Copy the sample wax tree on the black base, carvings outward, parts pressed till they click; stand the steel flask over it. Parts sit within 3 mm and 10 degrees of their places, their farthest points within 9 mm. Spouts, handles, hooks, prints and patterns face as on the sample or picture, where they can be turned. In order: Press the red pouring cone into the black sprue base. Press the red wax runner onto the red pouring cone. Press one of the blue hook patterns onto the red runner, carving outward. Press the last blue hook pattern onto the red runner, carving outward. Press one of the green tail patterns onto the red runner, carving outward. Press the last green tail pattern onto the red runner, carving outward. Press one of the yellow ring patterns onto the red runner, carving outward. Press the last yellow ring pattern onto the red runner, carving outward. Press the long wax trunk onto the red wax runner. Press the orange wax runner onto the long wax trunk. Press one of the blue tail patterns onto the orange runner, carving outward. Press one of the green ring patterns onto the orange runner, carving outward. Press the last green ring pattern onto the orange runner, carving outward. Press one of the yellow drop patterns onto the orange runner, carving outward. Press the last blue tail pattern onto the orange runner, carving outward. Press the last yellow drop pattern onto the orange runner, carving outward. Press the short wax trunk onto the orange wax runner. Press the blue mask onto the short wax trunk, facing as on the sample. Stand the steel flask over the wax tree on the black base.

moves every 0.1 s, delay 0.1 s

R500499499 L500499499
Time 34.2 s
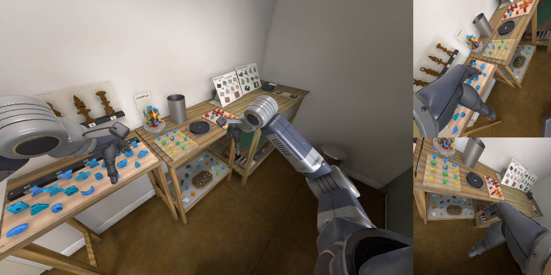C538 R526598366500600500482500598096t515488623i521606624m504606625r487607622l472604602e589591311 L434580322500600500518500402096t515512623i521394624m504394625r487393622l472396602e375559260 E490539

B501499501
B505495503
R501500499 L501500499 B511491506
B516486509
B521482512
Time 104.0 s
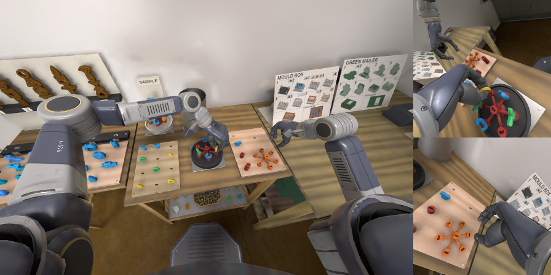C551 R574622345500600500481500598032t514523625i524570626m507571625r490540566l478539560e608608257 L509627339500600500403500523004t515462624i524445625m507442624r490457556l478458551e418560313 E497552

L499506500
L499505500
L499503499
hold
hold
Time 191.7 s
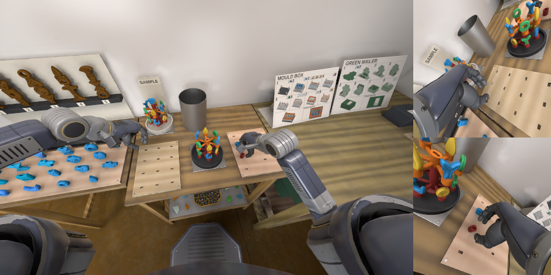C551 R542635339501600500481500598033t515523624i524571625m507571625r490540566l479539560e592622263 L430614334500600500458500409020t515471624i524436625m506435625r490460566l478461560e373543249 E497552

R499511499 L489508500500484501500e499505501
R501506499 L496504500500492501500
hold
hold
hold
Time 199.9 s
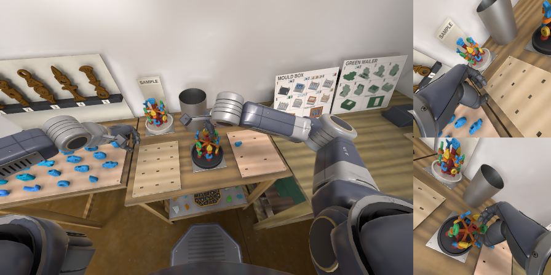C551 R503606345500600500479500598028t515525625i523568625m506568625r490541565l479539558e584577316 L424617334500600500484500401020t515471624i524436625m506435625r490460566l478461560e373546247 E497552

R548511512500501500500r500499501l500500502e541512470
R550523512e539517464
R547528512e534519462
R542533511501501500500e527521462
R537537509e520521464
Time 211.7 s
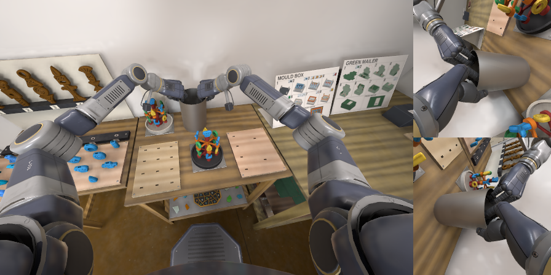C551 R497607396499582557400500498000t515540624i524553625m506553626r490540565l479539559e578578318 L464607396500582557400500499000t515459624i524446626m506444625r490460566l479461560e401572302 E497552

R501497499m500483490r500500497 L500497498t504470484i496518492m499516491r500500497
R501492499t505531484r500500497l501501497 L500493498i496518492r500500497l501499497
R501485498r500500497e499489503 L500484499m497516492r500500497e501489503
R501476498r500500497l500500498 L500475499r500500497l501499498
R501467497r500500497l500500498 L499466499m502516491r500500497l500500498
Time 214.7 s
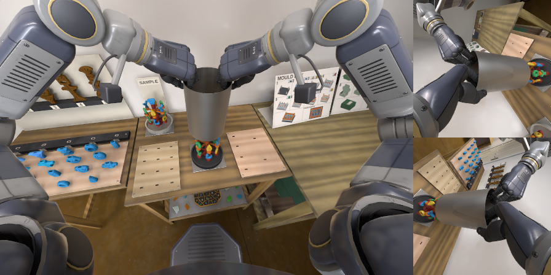C551 R515556343499582558400500499000t515541623i521553625m506553625r490543556l478542551e605552301 L483556342500582557400500499000t513458624i522448625m503446626r490457556l478458551e391547293 E497552

R499503497500500498500 L498506498500499498500
R499506498 L498509498
R499508498 L498510499
R500514499 L499514499e495508497
R500522499 L499522499e496512497
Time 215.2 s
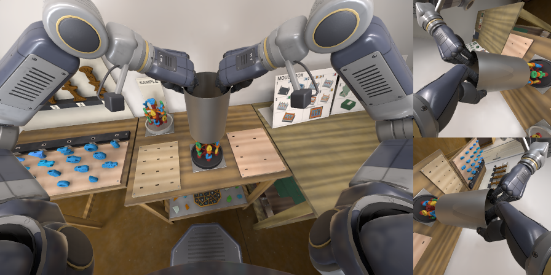C551 R515559342501582558400502498000t515540624i522553625m506553625r490543556l478542551e605553302 L482560342502582557400502499000t513459624i522448625m503446626r490457556l478458551e390550293 E497552

R500529499e506517495 L499529499e494517496
R500533499 L499533500e494520496
R500535498 L499535500e495520496
R500536498 L499536499
R500536498 L499536499
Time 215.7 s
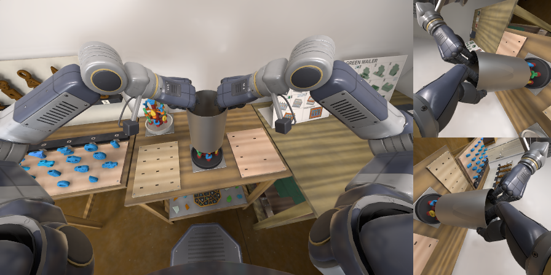C551 R515576342501582558400502498000t515540624i522553625m506553625r490543556l478542551e608563299 L482577342501582557400502499000t513459624i522448625m503446625r490457556l478458551e387559290 E497552

R500536499 L499536499e496522494
R500535499 L499535499e497519494
R501532498 L499532499e499518495
R501525498t502530485 L499525499e500516496
R500517499 L499517499e500511497
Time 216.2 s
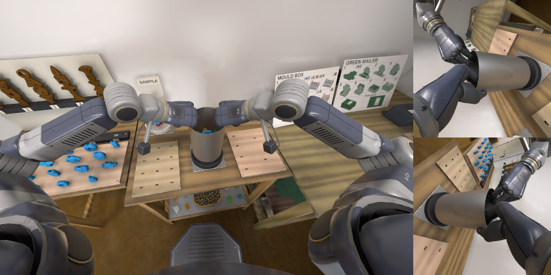C551 R515594342501582557400502498000t515541624i522553625m506553625r490543556l478542551e610575294 L482595342502582557400502499000t513459624i522448625m503446626r490457556l478458551e386570287 E497552

R500510499 L499510499e498506497
hold
hold
hold
R501501500 L500501500
R501503500 L500502501
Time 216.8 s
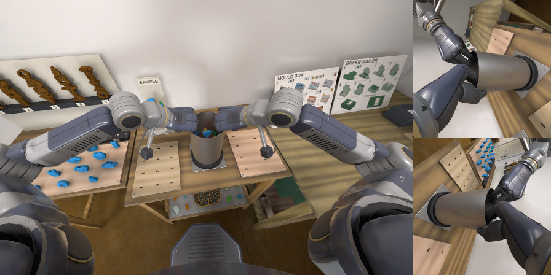C551 R515598342501582558400502498000t515540624i522553625m506553625r490543556l478542551e610579293 L482599342502582557400502499000t513459624i522448625m503446625r490457556l478458551e385573286 E497552

R501506500500500501500 L500505501
R501507499 L500507500m501517489
R500507499 L500507499
R500507499 L499506499
R500506499t501530485 L499506499t504471485m498515491
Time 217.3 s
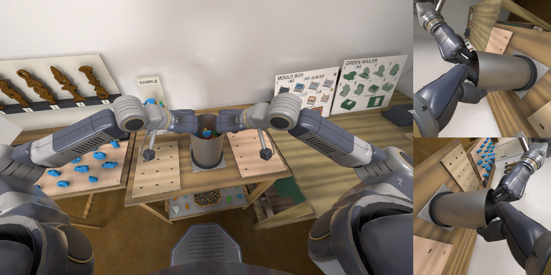C551 R515602343500582557400501498000t515540624i522553625m506553625r490543556l478542551e610581291 L483602342501582557400502499000t514459624i522448625m507446625r490457556l478458551e386575286 E497552

R500504499 L499505499
R500503499 L499503499500500501500
hold
hold
R500500500500500500500 L500500500500500500500
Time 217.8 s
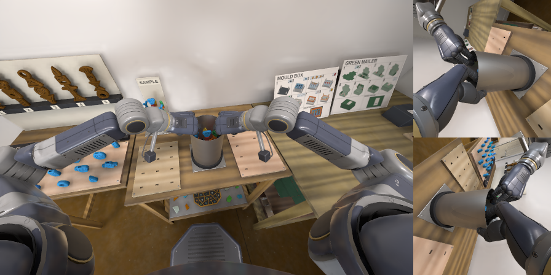C551 R515603343500581558400501498000t514540624i522552625m506553625r490543556l478542551e610583291 L482604342501582557400502499000t512459624i522448625m503446625r490457556l478458551e386576286 E497552

hold
hold
L499500499
hold
R500499499 L500499499500500500500
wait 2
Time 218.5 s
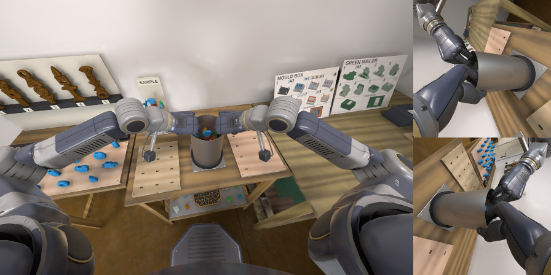C551 R515603343500582558400501498000t514540624i522552625m506553625r490543556l478542551e610583291 L483604342502582557400502500000t513459624i522448625m503446625r490457556l478458551e386576286 E497552

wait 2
Rt500517493i499492497m499490495 Lt503483493i499509496m502510495
Rt500502500i500499500m500499500 Lt500498500i500501500m500501500
Rt500499500i500501500m500501500 Lt500501500i500499500m499499500
R500500499t500498500i500503500m500503500 Lt500502500i499498500m499497500
Rt500497499i500504499m500503499 Lt500503499i500497499m499496499
Rt500493500i500507500m500508500r500499502l500499501 L500500499t500507500i500492500m500492500r500501502l500501501
Rt500491500i500510500m500510500r500498504l501498503 Lt501510500i501489500m501492500r500503503l500501504
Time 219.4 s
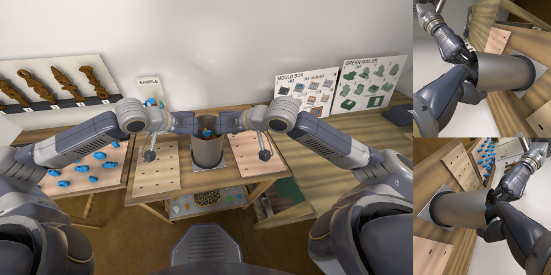C551 R515603343500582558400501498003t514537624i522555625m506556626r490543556l478542551e610583291 L483604342501582557400502500003t513462624i521445625m503443625r490457556l478458551e386576286 E497552

Ri501508500r500497505l501498505 Lt502508501i501492501m502494501r500502506l500501503
Rt501497500i501504500r500499506l500499503 Li501496500m503498500r500501504l501501505
Li501499500m502499500r500500503l500500503
R500498498r500500504l500500502 L500498499r500500502l500500503
R500494498m501500500 L499493499500499500500i501500500r500500502
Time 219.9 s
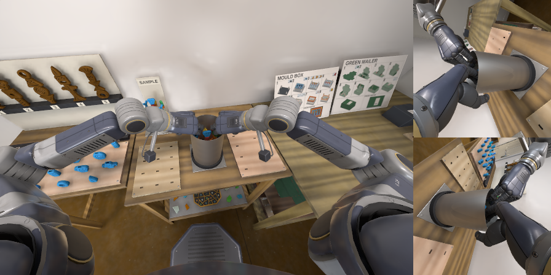C551 R515603343500582558400501498021t515529624i523565625m506566626r490540562l478539555e610583291 L483604342501582557400502500022t514472625i523435626m505435625r490459562l478460556e386576286 E497552

R500485498499500499500r500500502 L499484499r500500502
R500472499l500500502 L499473498r500500502l501500501
R507467497 L493467495r500500502
R522470493 L481470486
R535479489l501500501e519497471 L470479478l500501501e480494471
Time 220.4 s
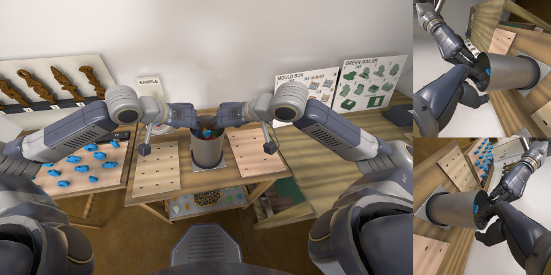C551 R516593342501582557400502498022t515529624i523565625m507566626r490541566l478539559e610577293 L481593342501582557400502499022t515472625i524435626m506435625r490460565l479460558e385570286 E497552

R543491487e520508460 L464491473e477504459
R544499487e517516457 L463499472e480513453
R540502489e512517460 L465503475
R533503492e507513468 L471503481
R522502495 L481502487
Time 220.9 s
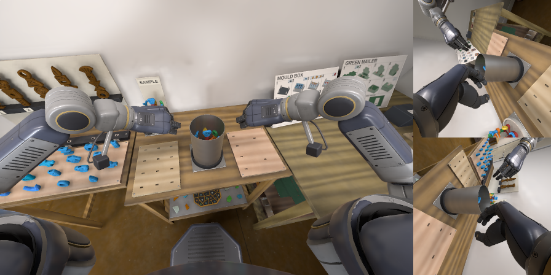C551 R538588337500582558400501498022t515529624i523565625m507566626r490541566l479539559e619581274 L463589329501582558400502499022t515472625i524435626m506435625r490460566l478461559e375574265 E497552

R512501497 L490501492
L496501497
R501500499 L499500499
hold
hold
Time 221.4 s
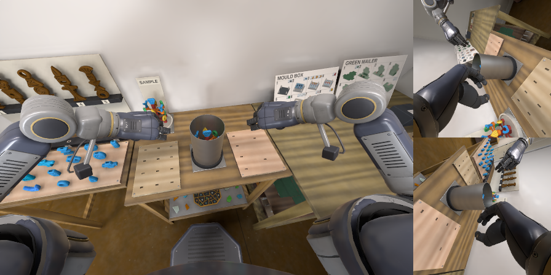C551 R544589336500582557400502498022t515529624i523565625m507566626r490541566l479539559e620584267 L458589325501582557400502499022t515472625i524435626m506435625r490460566l478461559e374577257 E497552

hold
hold
hold
hold
hold
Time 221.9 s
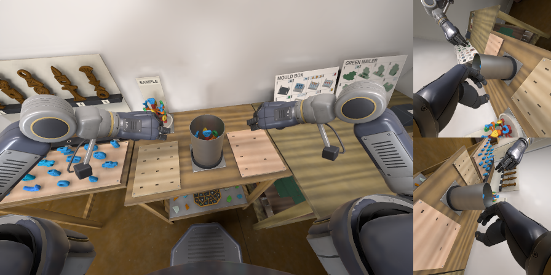C551 R544589336501582557400502498022t515529624i523565625m507566626r490541566l479539559e620584267 L458589325501582557400502499022t515472625i524435626m506435625r490460566l478461559e374577257 E497552

hold
hold
hold
hold
hold
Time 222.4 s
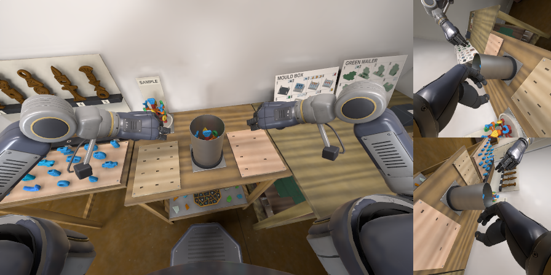C551 R544589336501582557400502498022t515529624i523565625m507566626r490541566l479539559e620584267 L458589325501582557400502499022t515472625i524435626m506435625r490460566l478461559e374577257 E497552

done
